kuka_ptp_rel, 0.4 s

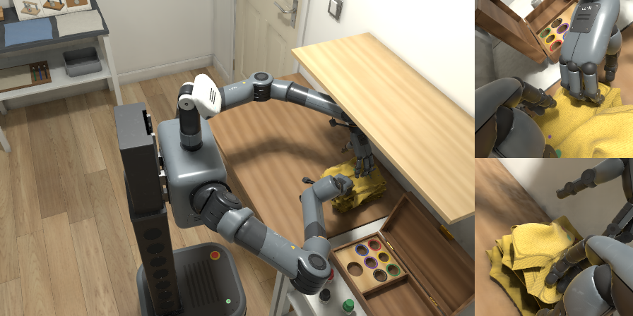R joints 56 65 -73 121 32 -43 59, 574 -64 61, 17 11 -98, 83 52 20, 31, tips 17 23 124, 26 71 125, 6 70 125, -15 71 121. L joints 85 36 -70 69 106 -68 -36, 659 9 130, -1 14 -99, -14 98 14, 96, tips 17 13 122, 29 -103 124, 6 -107 125, -18 -107 121. Torso joints 511. Base. Camera -102 -918 1300, 22 66 -72, 96 -28 3

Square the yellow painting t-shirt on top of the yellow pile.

R: PTP_REL {A1 -2.77, A2 -0.23, A3 1.17, A4 0.00, A5 -5.10, A6 1.24, A7 2.51}
R: GRIP(22.9)
R: SET_thumb({thumb_x -0.1, thumb_y 5.3, thumb_z -0.1})
R: SET_index({index_x 0.0, index_y -4.6, index_z 0.0})
R: SET_middle({middle_x 0.0, middle_y -4.6, middle_z 0.4})
R: SET_ring({ring_x 0.4, ring_y -4.9, ring_z 0.0})
